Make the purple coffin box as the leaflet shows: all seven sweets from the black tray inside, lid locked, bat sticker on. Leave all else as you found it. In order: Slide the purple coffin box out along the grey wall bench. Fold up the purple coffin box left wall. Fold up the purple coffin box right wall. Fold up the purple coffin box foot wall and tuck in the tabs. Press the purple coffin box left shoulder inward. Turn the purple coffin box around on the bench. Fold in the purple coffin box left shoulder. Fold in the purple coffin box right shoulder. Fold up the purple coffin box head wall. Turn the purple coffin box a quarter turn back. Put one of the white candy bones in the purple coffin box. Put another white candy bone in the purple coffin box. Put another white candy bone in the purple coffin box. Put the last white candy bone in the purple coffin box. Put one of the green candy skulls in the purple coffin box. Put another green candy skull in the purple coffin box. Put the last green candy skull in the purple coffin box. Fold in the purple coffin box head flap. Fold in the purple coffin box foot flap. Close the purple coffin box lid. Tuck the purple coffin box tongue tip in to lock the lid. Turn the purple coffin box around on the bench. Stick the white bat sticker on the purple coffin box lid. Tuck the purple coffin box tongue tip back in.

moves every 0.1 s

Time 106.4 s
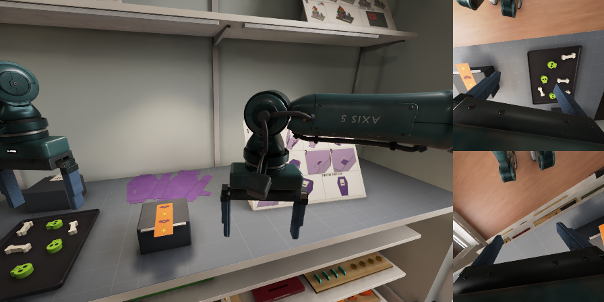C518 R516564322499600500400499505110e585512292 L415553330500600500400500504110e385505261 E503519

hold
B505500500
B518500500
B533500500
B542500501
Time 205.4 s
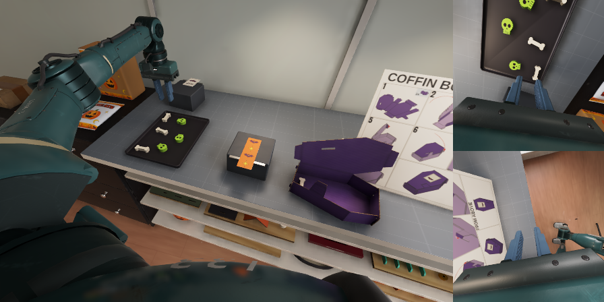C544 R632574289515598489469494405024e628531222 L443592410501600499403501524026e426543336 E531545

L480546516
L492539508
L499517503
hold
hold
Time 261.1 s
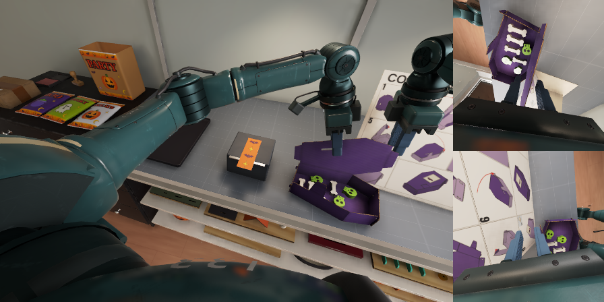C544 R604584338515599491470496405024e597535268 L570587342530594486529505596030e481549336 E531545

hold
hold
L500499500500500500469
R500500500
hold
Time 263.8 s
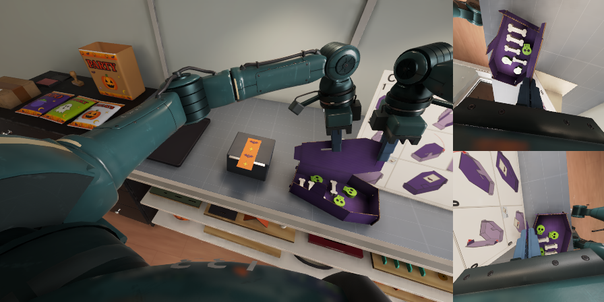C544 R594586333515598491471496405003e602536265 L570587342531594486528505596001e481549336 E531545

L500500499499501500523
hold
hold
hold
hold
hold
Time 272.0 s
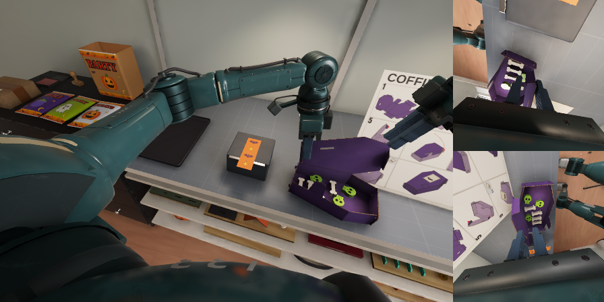C544 R588569329464593509470497405018e615539250 L553594345514598488529507595027e472551339 E531545

R538513472504500508500 L497500492
R530525478503500509500 L498500494
R515540488503501509500
R504538496503501506500 L500500500
R500520500 L500500500
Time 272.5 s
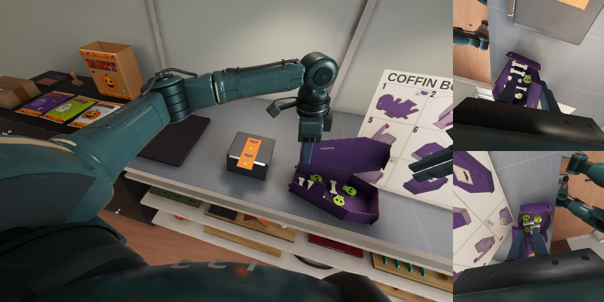C544 R602582318450585516469500405018e622550236 L552594342514598488529507595042e471551339 E531545

R500504500
R500500500500500500500
hold
hold
hold
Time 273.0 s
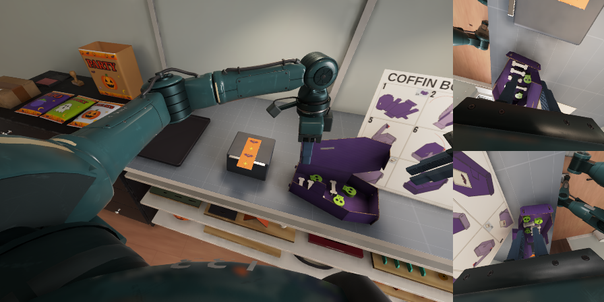C544 R602585318449585517469500405018e623551235 L552594342514598488529507595042e471551339 E531545

L515494499501500503495
L531488498502500506500
L539484497503500507500
L538485498504500507495
L537485499504500507500
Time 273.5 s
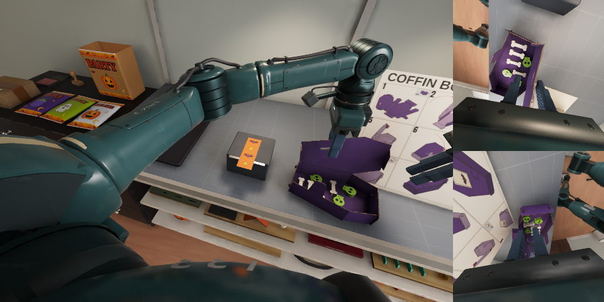C544 R602585318449585517469500405018e623551235 L568587341503600492529507596032e492544332 E531545

L535486498503500507495
R500500500 L523491498
L508497499502500501497
L500500502501500500500
L500500501500500500495
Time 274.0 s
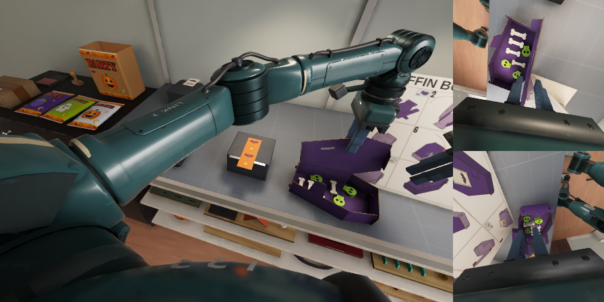C544 R602585318449585517469500405018e623551235 L576584341497600494528506596020e507538322 E531545

hold
L500499500500500500495
hold
L500500500500500500496
hold
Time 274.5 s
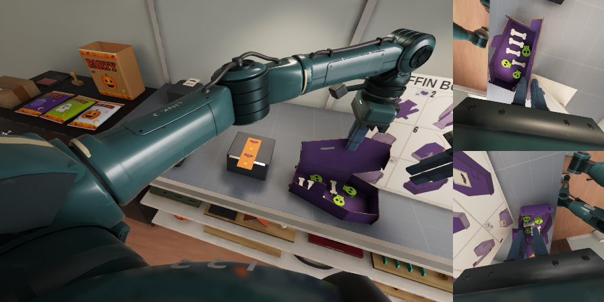C544 R602585318449585517469500405018e622551235 L576584341497600494528507596010e507538322 E531545

L500500500500500500497
L500500500
L500500500500500500497
hold
hold
hold
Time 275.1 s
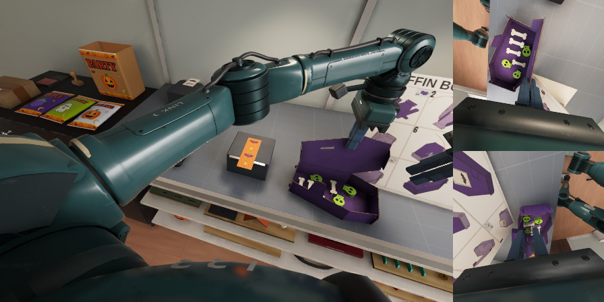C544 R602585318449585517469500405018e623551235 L576584341497600494528507596001e507538322 E531545

L498500494508500497500e486499513
L496500488515501495500
L494501485518501494500
L495502485517500494500
L496504485517500494500
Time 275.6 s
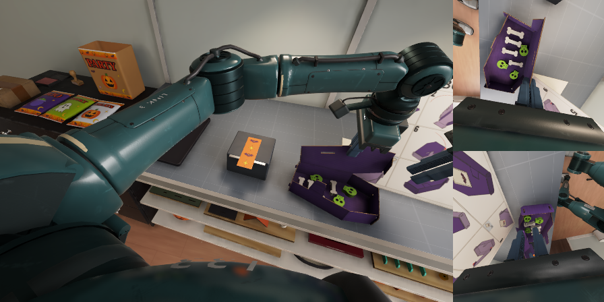C544 R602584318449585517469500405018e623551235 L574584335506597522528477593001e497537329 E531545

L496505485517500494500
L496506485517500494500
L496507487517500494500
L496508487517500494500
R498500502 L496509487516500494500
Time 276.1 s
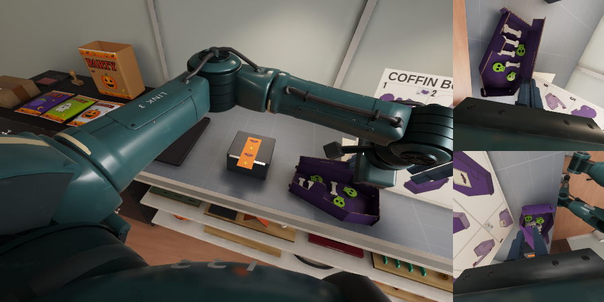C544 R602584318449585517469500405018e623551235 L572587328516582554524443579001e496537330 E531545

R486501509e497496508 L496510488516500495500
R473503516 L496511489516500495500
R467506518 L496512490516500495500
R467510516 L497513490516500495500
R469517508e495505507 L497514491516500495500e516506488
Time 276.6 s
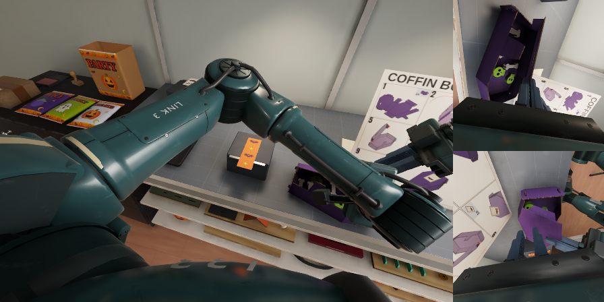C544 R588588326449585517469500405018e619552242 L571592323523557579517418555001e502540326 E531545

R474523501e497511501 L497514492514500495500
R485516498e498512499 L499510495508500497500
L500505498501499500505
L500502499498499501500
L500502500
hold
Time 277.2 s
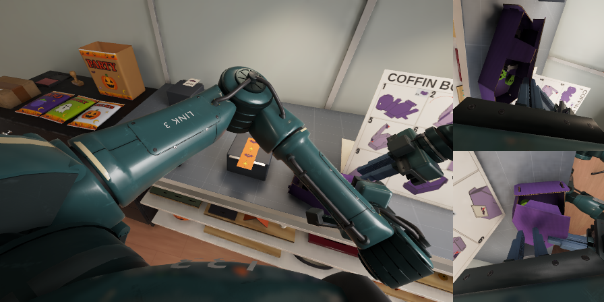C544 R582594326449585517469500405018e618556242 L570595321525546585514411544001e506541322 E531545

hold
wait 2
R498501496 L500502500498500501513
R496502492500501500500 L499501498497500501517
R497502493 L495493484494501503500
Re501502497 L490483471489503505500e500484501
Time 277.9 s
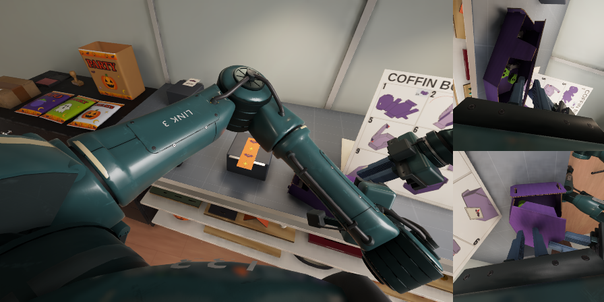C544 R581594323449585517468500405018e619556240 L569593316525552582517414549018e506541322 E531545

Re500501499 L487480470482505509500e493475506
R499500500499500499500 L485482477476507513500e482480514
L483482486474508515500e473488520
R500501501 L482483494473508515500
R500506498 L485490506473508514500
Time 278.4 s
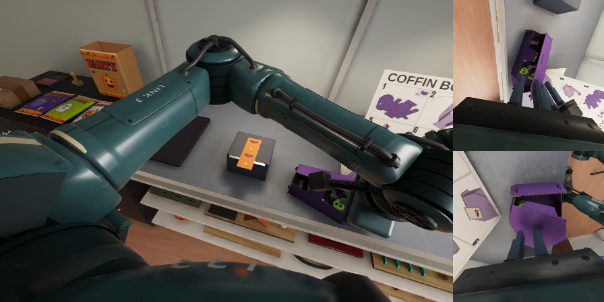C544 R581594323450585517468500405018e619556240 L560584307518586547541450576018e496533329 E531545

R499510497 L489499518473508514500
R499513496 L493505524473508514500
R499513497 L496507525474508514500
R499513497 L499513524477507512500
R500512498 L500518522482505509500
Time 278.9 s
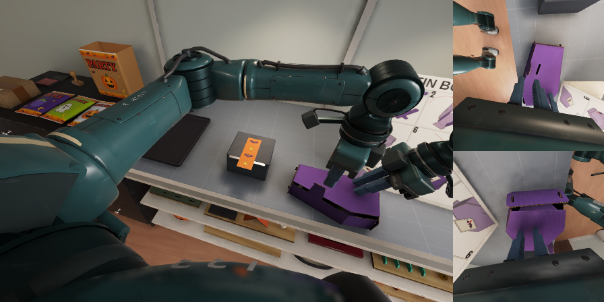C544 R581601321450585517468500405018e619559238 L557588319499600500559501581018e485540335 E531545

R500509499 L499514514490503505500
R500505500
R500505500 L500500501
hold
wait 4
L501501501
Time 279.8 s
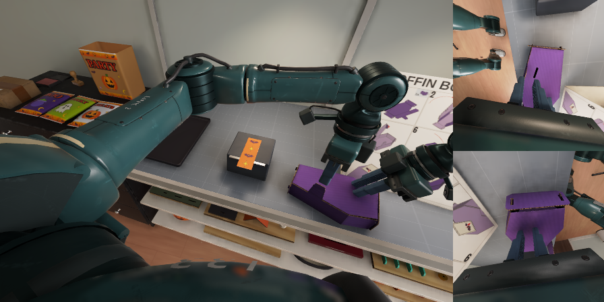C544 R581602322450585517468500405018e619560238 L557590322496600495560506580018e486542335 E531545

hold
hold
hold
L497507495503502498497
L494513491505504496500
L495516494
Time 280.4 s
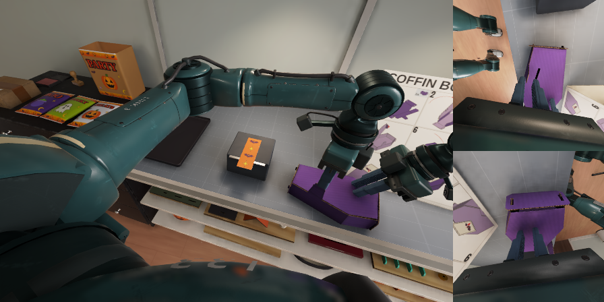C544 R581602322450585517468500405018e619560238 L556593320499600499562501578015e484544336 E531545

L499514498501501499500
L501509500
hold
hold
L500500500500500500496
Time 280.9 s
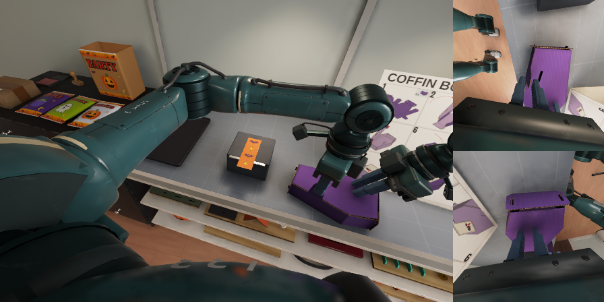C544 R581602322450585517468500405018e619560238 L555597319500600500563500578015e483546336 E531545

hold
L500500501500500500497
hold
L501500501500500500497
hold
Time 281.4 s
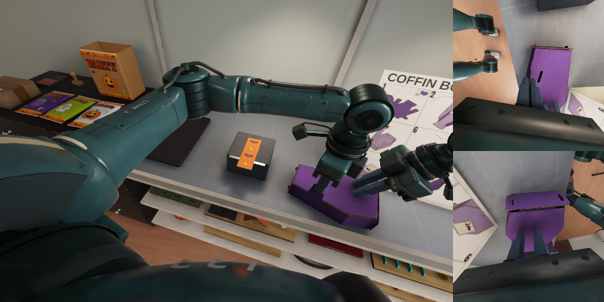C544 R581602322450585517468500405018e619560238 L555597319500600500563500578001e483546336 E531545

hold
hold
L496502495
L492504490
L491508489
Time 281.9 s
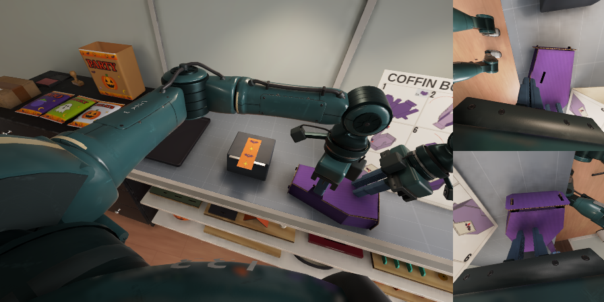C544 R581602322450585517468500405018e619560238 L554597318500600501563500578001e482546337 E531545

L493511491499500500500
L496508494
L499503499
L503497503
L506493506500500500509
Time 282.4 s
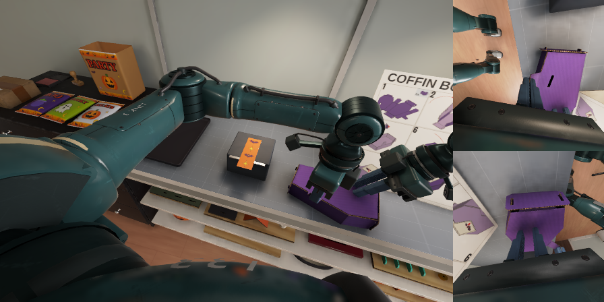C544 R581602322450585517468500405018e619560238 L552600315500600500563500578001e481548337 E531545

L505495505
hold
L500500501
L500498501
L499492499e499493501
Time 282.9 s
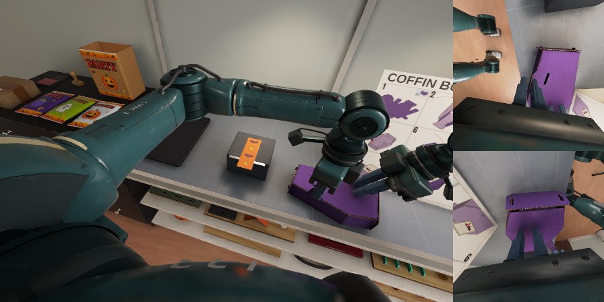C544 R581602322450585517468500405018e619560238 L553598316500600500563500578009e482547337 E531545

L498485497e500489501
L494485493
L492489491
L495496495
L500502500
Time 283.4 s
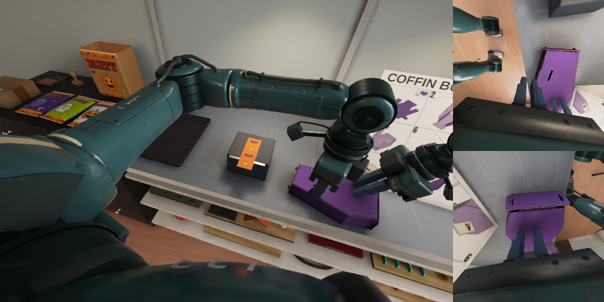C544 R581602322450585517468500405018e619560238 L551592313500600500563500578009e480543337 E531545

L502506503
L503506503
hold
L501501501
hold
hold
